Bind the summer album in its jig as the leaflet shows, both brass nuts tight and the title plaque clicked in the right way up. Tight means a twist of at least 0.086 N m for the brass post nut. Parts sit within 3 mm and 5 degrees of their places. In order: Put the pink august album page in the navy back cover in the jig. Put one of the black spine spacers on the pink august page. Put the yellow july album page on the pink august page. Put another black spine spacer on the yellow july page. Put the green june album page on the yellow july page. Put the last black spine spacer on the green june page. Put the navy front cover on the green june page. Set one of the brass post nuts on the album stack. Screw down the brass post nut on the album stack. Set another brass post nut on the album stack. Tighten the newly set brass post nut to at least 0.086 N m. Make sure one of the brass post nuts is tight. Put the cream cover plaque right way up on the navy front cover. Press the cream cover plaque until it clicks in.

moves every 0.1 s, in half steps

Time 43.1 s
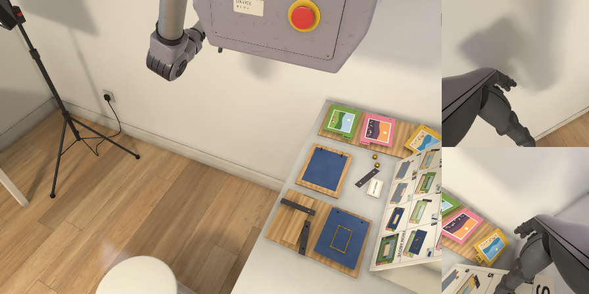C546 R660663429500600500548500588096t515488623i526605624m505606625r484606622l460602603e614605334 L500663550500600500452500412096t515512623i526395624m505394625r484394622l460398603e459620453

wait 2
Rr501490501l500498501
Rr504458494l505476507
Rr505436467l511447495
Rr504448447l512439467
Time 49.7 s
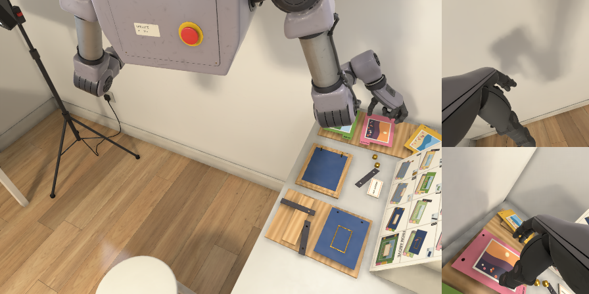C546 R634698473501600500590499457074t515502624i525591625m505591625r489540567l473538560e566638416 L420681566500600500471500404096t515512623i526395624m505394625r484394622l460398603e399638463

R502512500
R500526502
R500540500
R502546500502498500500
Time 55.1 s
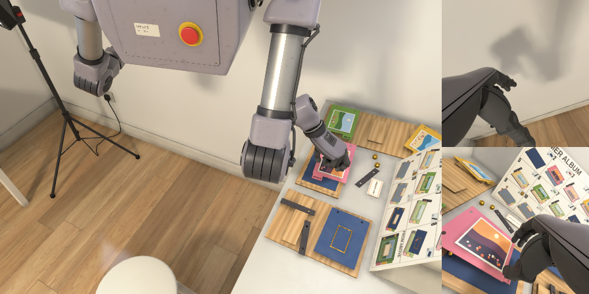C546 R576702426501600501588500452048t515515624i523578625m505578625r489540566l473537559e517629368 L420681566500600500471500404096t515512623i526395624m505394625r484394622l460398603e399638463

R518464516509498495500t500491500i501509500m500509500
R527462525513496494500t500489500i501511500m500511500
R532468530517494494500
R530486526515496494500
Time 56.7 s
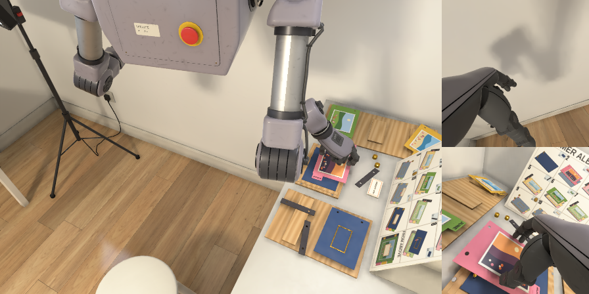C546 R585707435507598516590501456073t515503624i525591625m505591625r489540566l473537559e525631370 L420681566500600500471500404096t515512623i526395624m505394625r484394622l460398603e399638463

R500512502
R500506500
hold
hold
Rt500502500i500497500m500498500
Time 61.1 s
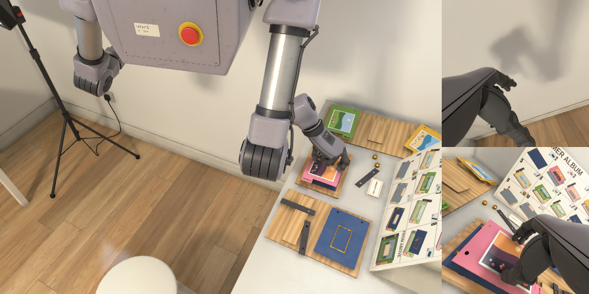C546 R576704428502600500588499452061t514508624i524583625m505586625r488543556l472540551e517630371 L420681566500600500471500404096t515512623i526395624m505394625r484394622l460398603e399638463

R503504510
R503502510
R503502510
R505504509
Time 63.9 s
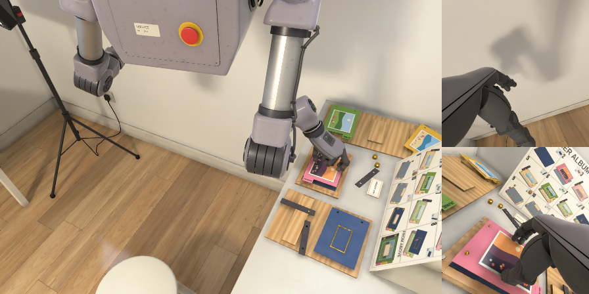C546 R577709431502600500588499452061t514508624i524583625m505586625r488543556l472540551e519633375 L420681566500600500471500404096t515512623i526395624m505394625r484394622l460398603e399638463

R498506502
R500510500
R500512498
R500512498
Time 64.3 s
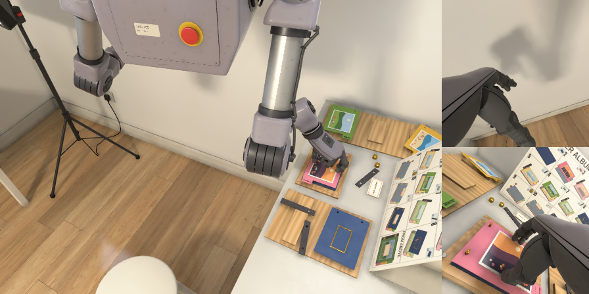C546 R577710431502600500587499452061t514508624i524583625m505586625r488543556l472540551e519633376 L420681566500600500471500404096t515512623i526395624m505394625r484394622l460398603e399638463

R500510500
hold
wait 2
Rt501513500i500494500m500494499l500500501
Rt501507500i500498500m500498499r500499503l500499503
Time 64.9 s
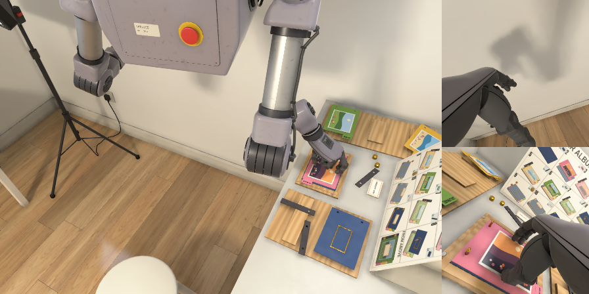C546 R577712431502600500588499452061t514508624i524583626m505586625r488543556l472540551e519634376 L420681566500600500471500404096t515512623i526395624m505394625r484394622l460398603e399638463

Rt501498500i500505500m500503500r500499506l501498507
Rt501494500i501508500m500505500r500498509l500499506
Rt501493500i501508500m500506500r500498507l500499505
Rm500504500r500499505l500499503
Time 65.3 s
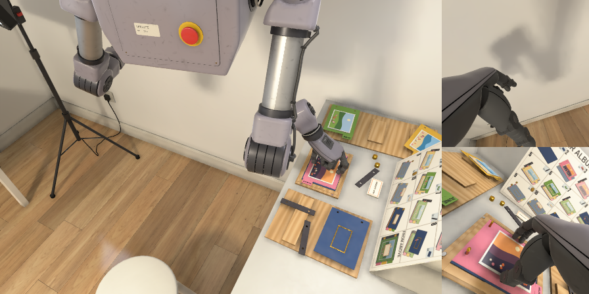C546 R577712431502600500588499452071t515504625i524590626m505590625r489540564l473538557e519634376 L420681566500600500471500404096t515512623i526395624m505394625r484394622l460398603e399638463

Rt500498500i500501500m500501500l500499502
hold
R500498500
R500492500
R500480500
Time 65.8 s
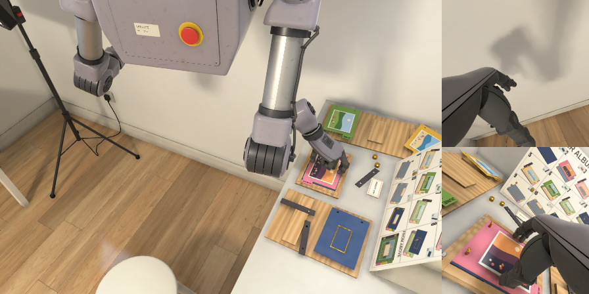C546 R577711431502600500587499452074t515502625i525591626m505591625r489540566l473537559e519633376 L420681566500600500471500404096t515512623i526395624m505394625r484394622l460398603e399638463

R500466500
R500460498498500502500
R500466498
R500478500
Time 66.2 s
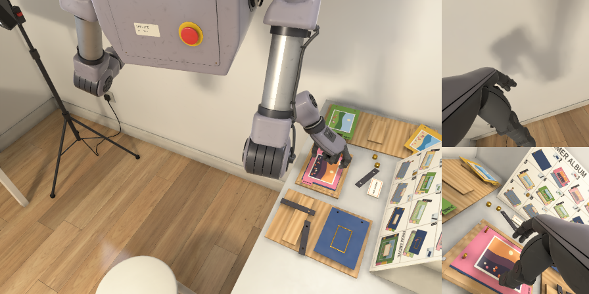C546 R577704431501600500588499452074t515502625i525591626m505591625r489540566l473537559e518632374 L420681566500600500471500404096t515512623i526395624m505394625r484394622l460398603e399638463

R500490500
hold
hold
B500497500
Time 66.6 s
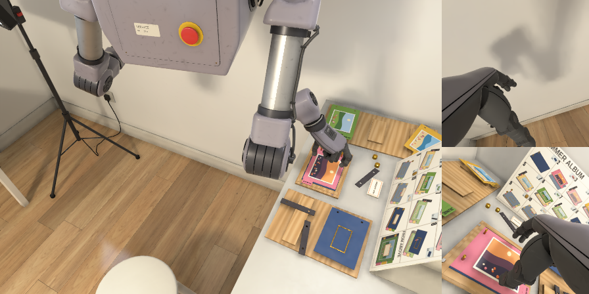C546 R577702431501600500588499452074t515502625i525591626m505591625r489540566l473537559e518632374 L420681566500600500471500404096t515512623i526395624m505394625r484394622l460398603e399638463

B498487500
B495471499
B493458499
B492452499
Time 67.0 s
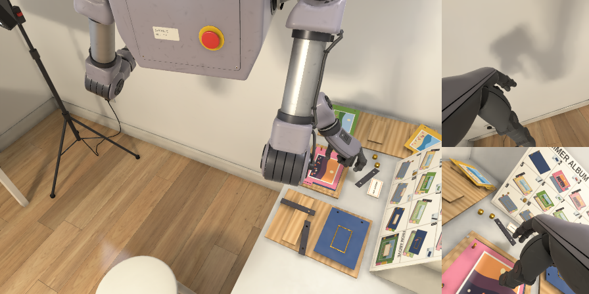C546 R589702425501600500587499451074t515502625i525591626m505591625r489540566l473537559e528632369 L433681560500600500471500404096t515512623i526395624m505394625r484394622l460398603e409638458

B492455500
B494467500
B497484500
hold
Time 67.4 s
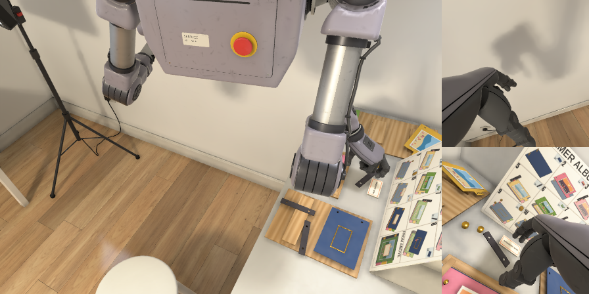C546 R601702419501600500587499451074t515502625i525591626m505591625r489540566l473537559e541632362 L444681554500600500471500404096t515512623i526395624m505394625r484394622l460398603e422638452

hold
hold
hold
hold
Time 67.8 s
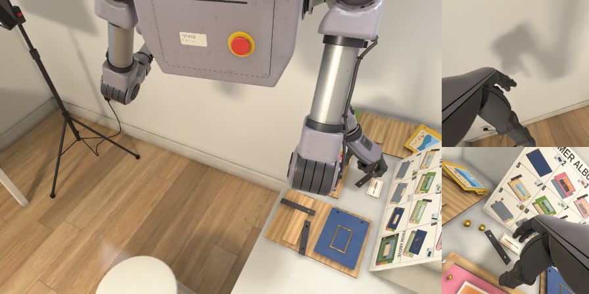C546 R600702420501600500587499451074t515502625i525591626m505591625r489540566l473537559e541632362 L443681555500600500471500404096t515512623i526395624m505394625r484394622l460398603e422638452

hold
R507498509500488500500t500502500i500498500m500497500
R515496520500474500500t500505500i500495500m500494500
R524494529500458500500t500509500i499492500m500491500
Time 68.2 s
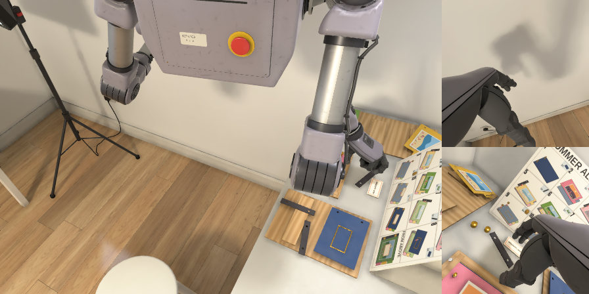C546 R602702423500600500593499463068t515505625i524588626m505587625r489540566l473537559e542632362 L443681555500600500471500404096t515512623i526395624m505394625r484394622l460398603e422638452

R531492536500446500500t500511500i499490500m500489500
R536490540500436500500t500511500i499489500m500489500
R536492540500432500500t500510500i499489500m500489500
R533494536500430500500t500510500i499489500m500489500
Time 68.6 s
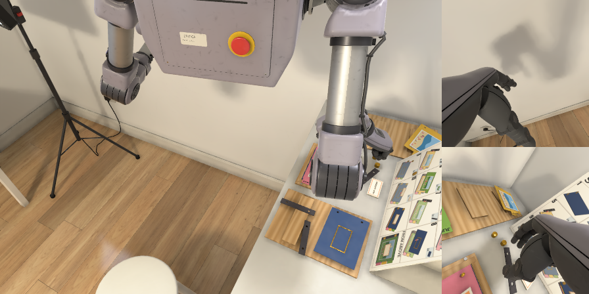C546 R609700431501600499599499510042t515518625i523575626m505574625r489540566l473537559e550631357 L443681555500600500471500404096t515512623i526395624m505394625r484394622l460398603e422638452

R531494532500428500500t500510500i499489500m500489500
R528494526502430502500t500510500i499494500m500495500
R525496523502428502500t500509500i499494500m500495500
R523498517500428500500t500504500i500496500m500497500
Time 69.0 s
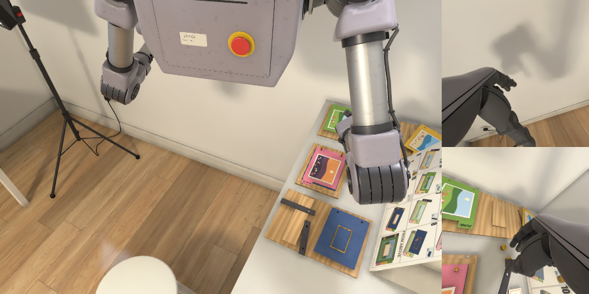C546 R615699436501600499581500559022t515529625i522566626m505565626r489540566l473537559e566625350 L443681555500600500471500404096t515512623i526395624m505394625r484394622l460398603e422638452

R520500513500428500500t500501499i500497499m500498499
R517502508500430502500t500506498i500495499m500496499r500500499l500500499
R517502504502430502500t500501500i500499500m500499500r500500499l500500501
R514504498502428502500r500499500l500500501
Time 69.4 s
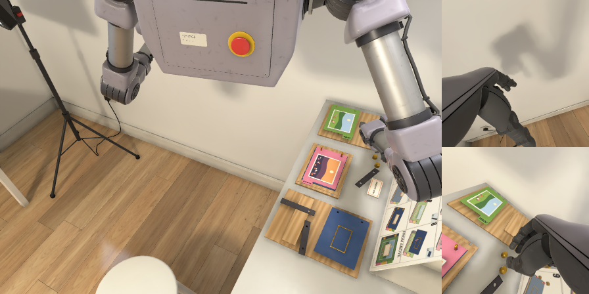C546 R618700438501600500546500589014t515532624i522561625m505562625r489540566l473537559e585616347 L443681555500600500471500404096t515512623i526395624m505394625r484394622l460398603e422638452

R511506492500430502500r500500501l500500501
R509508489498428500500
R506508485498430500500
R501508480500430502500
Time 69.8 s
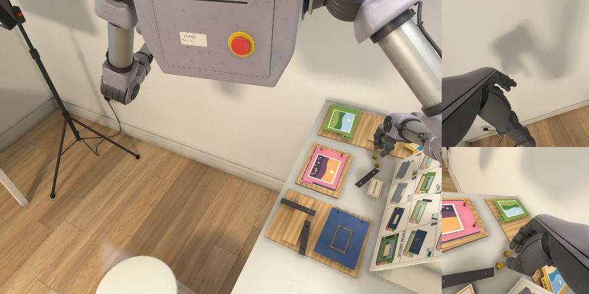C546 R620701436501600500495500600017t515530625i522562626m505563625r489540567l473537560e603606349 L443681555500600500471500404096t515512623i526395624m505394625r484394622l460398603e422638452

R499510476500430502500
R499508476500438500500
R495508478498450502500
R494506483498462502500
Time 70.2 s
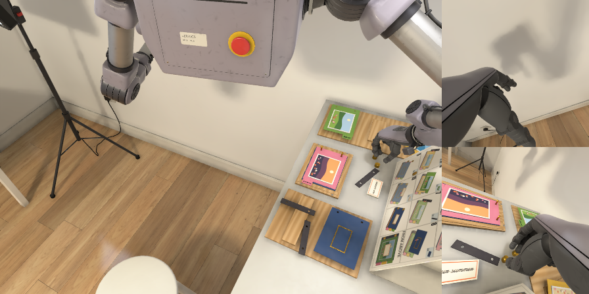C546 R619703431501600500450500586017t515530625i522562626m505563625r489540567l473537560e615599355 L443681555500600500471500404096t515512623i526395624m505394625r484394622l460398603e422638452

R496504488500472502500
R499504492500484502500
hold
R498500498498500500500
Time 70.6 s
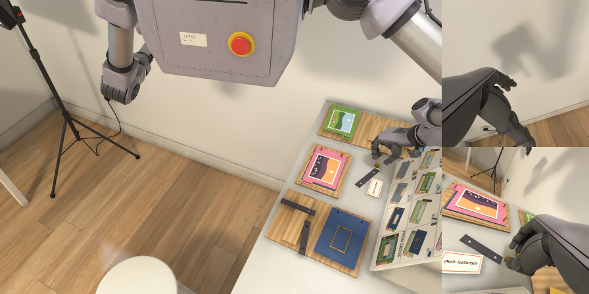C546 R619704429500600501441499581017t515530625i522562626m505563625r489540567l473537560e616599357 L443681555500600500471500404096t515512623i526395624m505394625r484394622l460398603e422638452

hold
R500500500
R500502500
R491508495
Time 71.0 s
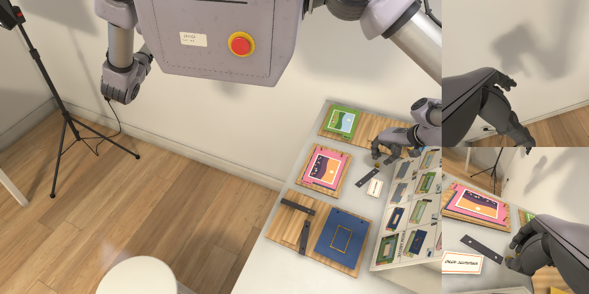C546 R619704429500600500442500581017t515530625i522562626m505563625r489540567l473537560e616599357 L443681555500600500471500404096t515512623i526395624m505394625r484394622l460398603e422638452

R482518488500498500500
R475528481
R473538479500498500500
R480538485500498500500
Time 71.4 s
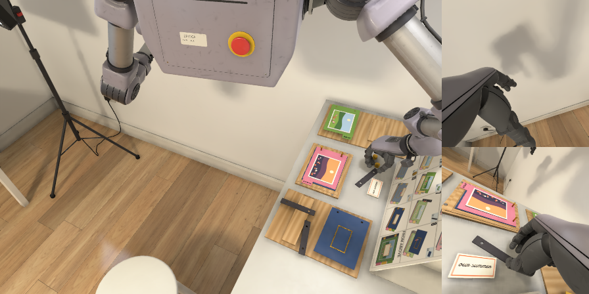C546 R614711425500600500440500580017t515530625i522562626m505563625r489540567l473537560e610604355 L443681555500600500471500404096t515512623i526395624m505394625r484394622l460398603e422638452

R489534493
R498524498
R500516500
hold
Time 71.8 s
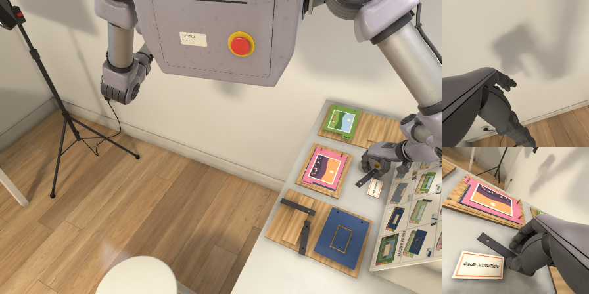C546 R613715425500600500440500580017t515530625i522562626m505563625r489540567l473537560e605610355 L443681555500600500471500404096t515512623i526395624m505394625r484394622l460398603e422638452

hold
Rt500504500i500496500m500497500
Rt500506500i499494500m500495500
Rm500495500
Rt500506500i499494500m500495500
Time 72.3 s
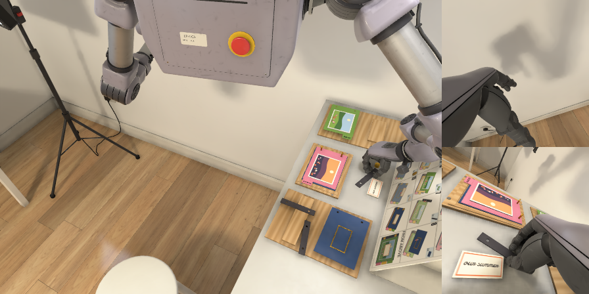C546 R613715425500600500440500580010t515533625i521558626m505559625r489540567l473537560e605610355 L443681555500600500471500404096t515512623i526395624m505394625r484394622l460398603e422638452

Rt500502499i500498499m500499499
Rt500506498i500497499m500498499r500500499l500500499
Rt501510497i500494498m500495498r500500497l500500497
Rt501510497
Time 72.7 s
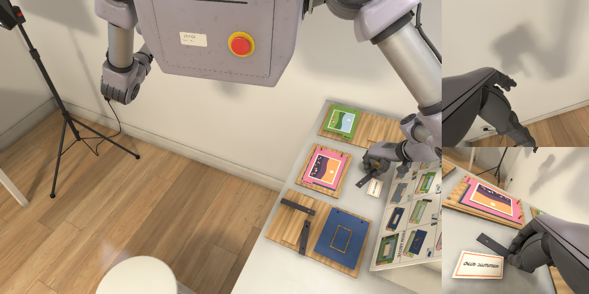C546 R613715425500600500440500580004t515537624i521556625m505557625r489540566l473537560e605610355 L443681555500600500471500404096t515512623i526395624m505394625r484394622l460398603e422638452

Rt501511497i499494498m500495498r500500497
Rt501512496m500494498r500500497l500500498
Rr500500497l500500498
Rr500500497l500500498
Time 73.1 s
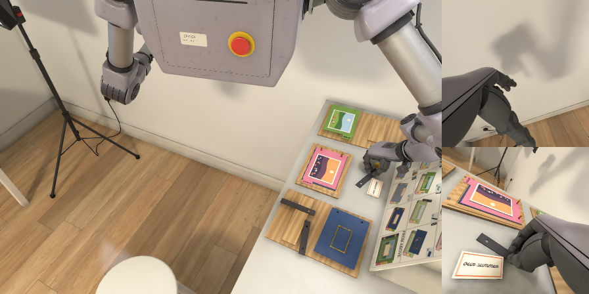C546 R613715425500600500440500580002t515537624i521553625m505556625r489540562l473537556e605610355 L443681555500600500471500404096t515512623i526395624m505394625r484394622l460398603e422638452

Rr500500497l500500498
R500500500
R500496500r500501497l500501498
R500492500
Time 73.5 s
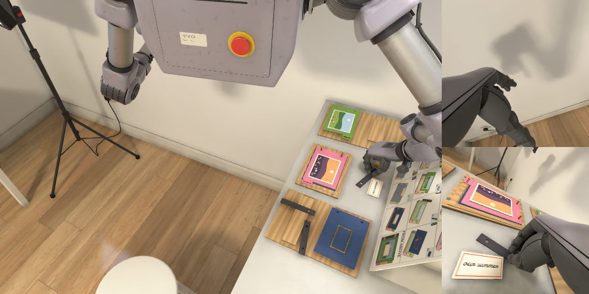C546 R613715425500600500440500580002t515537624i521553625m505556626r489540558l473538554e605610355 L443681555500600500471500404096t515512623i526395624m505394625r484394622l460398603e422638452

R500484500
R500476500r500501499l500501498
R502470500
R502466500
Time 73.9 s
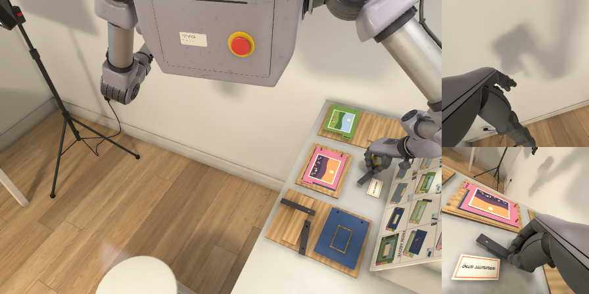C546 R613710425500600500440500580002t515538624i521553625m505557626r488542557l473539552e609605354 L443681555500600500471500404096t515512623i526395624m505394625r484394622l460398603e422638452

R500462500
R496464503500504500500r500501499l500501499
R493474507500514500500
R486486514500526500500
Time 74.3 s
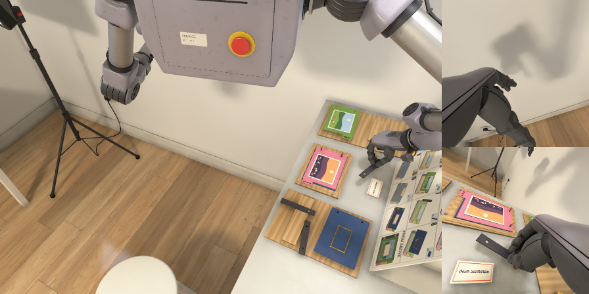C546 R613703426500600500444500583002t515538624i521553625m505557626r488543556l472540551e615596353 L443681555500600500471500404096t515512623i526395624m505394625r484394622l460398603e422638452

R479488521500538500500
R475484528500548500500
R472484532502556500500
R470488534502560500500
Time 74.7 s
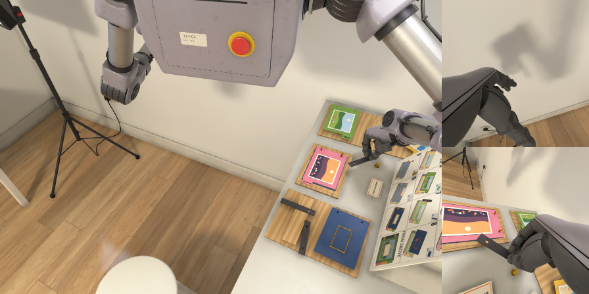C546 R608700431500600499474500596002t515538624i521553625m505557626r488543556l472540550e603602346 L443681555500600500471500404096t515512623i526395624m505394625r484394622l460398603e422638452

R468494535502560500500
R470500534500560500500
R471504536500562500500
R472508534500556498500
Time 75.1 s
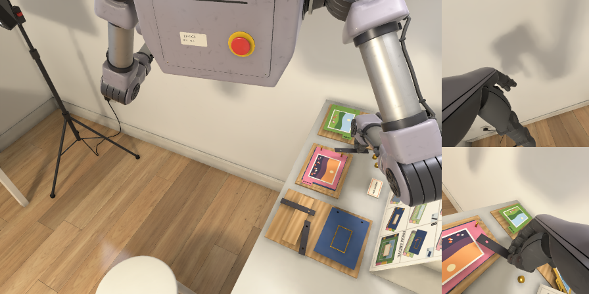C546 R602699438499600500513500599002t515538624i521553625m505557626r488543556l472540550e577617344 L443681555500600500471500404096t515512623i526395624m505394625r484394622l460398603e422638452

R477512527500546498500
R483512521500538498500
R488508514500528500500
R493506509500516500500
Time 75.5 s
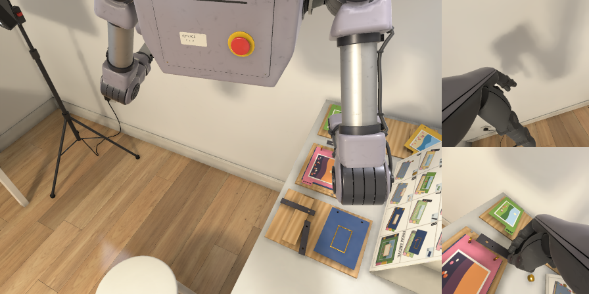C546 R597701443499600500545500589002t515538624i521553625m505557626r488543556l472540550e558626351 L443681555500600500471500404096t515512623i526395624m505394625r484394622l460398603e422638452

hold
R500500500500502498500
R500500500
hold
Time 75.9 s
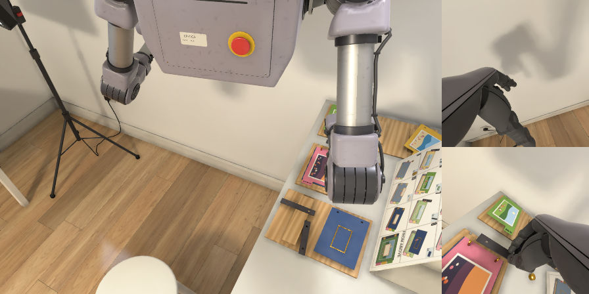C546 R597702444500600500548500587002t515538624i521553625m505557626r488543556l472540550e556627352 L443681555500600500471500404096t515512623i526395624m505394625r484394622l460398603e422638452

hold
R498500500
R494502501502500500500
R490504501504500499500
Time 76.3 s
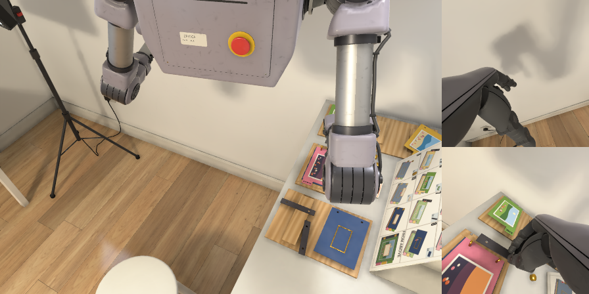C546 R597702444500600501548499588002t515538624i521553625m505557626r488543556l472540550e555627352 L443681555500600500471500404096t515512623i526395624m505394625r484394622l460398603e422638452

R490506501
R488506502502502500500
R488504502504502497500
R490504501504502497500
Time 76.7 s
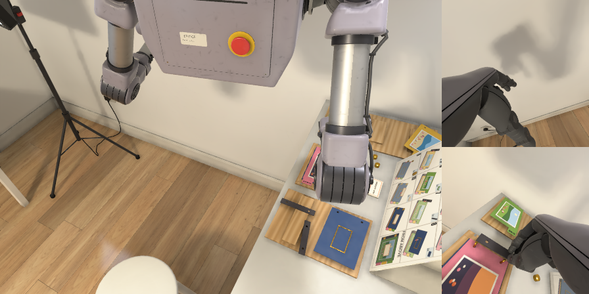C546 R594703444502600503549496587002t515538624i521553625m505557626r488543556l472540550e551627353 L443681555500600500471500404096t515512623i526395624m505394625r484394622l460398603e422638452

R490504501
R490506501504500499500
R490506501
R490506499502502500500
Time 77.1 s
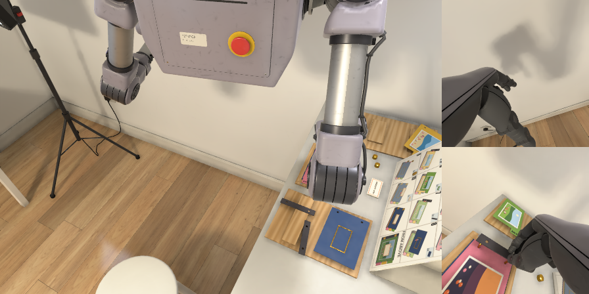C546 R592704445502600505549495587002t515538624i521553625m505557626r488543556l472540550e548627353 L443681555500600500471500404096t515512623i526395624m505394625r484394622l460398603e422638452

R490504501504502497500
R490506501
R492510501
R496510501
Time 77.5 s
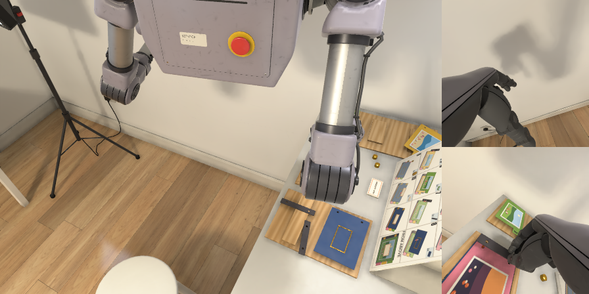C546 R590706445503600507550493586002t515538624i521553625m505557626r488543556l472540550e545628354 L443681555500600500471500404096t515512623i526395624m505394625r484394622l460398603e422638452

R500506500
R500504500
R500504500
hold
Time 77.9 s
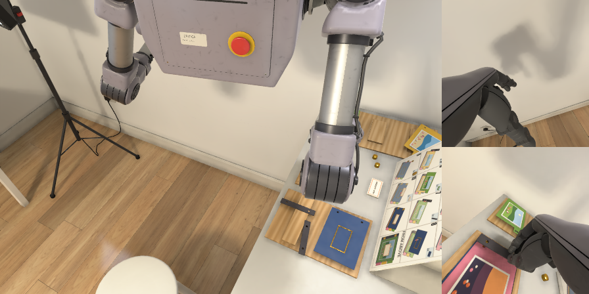C546 R590707445503600507550493586002t515538624i521553625m505557626r488543556l472540550e545628354 L443681555500600500471500404096t515512623i526395624m505394625r484394622l460398603e422638452

R502502500
R502502502
R500502502
R498504500
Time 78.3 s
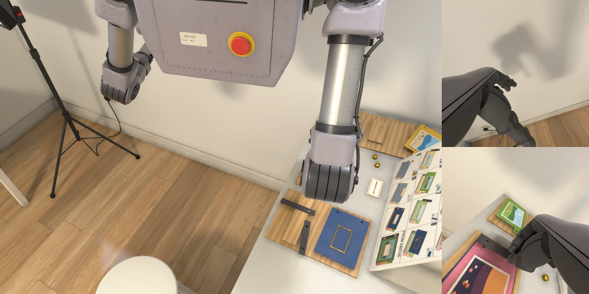C546 R590707445503600507550493586002t515538624i521553625m505557626r488543556l472540550e545628355 L443681555500600500471500404096t515512623i526395624m505394625r484394622l460398603e422638452

R500504498
hold
R500502500
R498502502
